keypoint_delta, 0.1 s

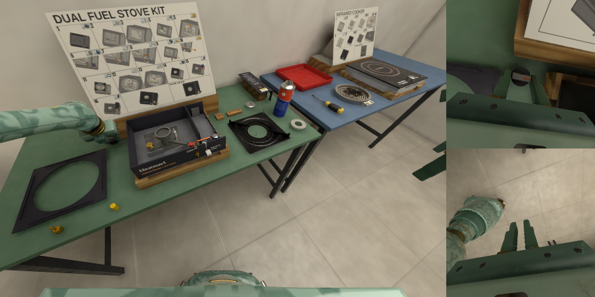R 429 287 176, 1 100 0, 94 -1 34, 14. L -474 492 463, -17 91 37, 92 1 39, 37. Base. Head 0 50. Camera 544, 0 76 64, 100 0 0

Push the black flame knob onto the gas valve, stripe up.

R500500500 L500501500490499497510499505 B500500500
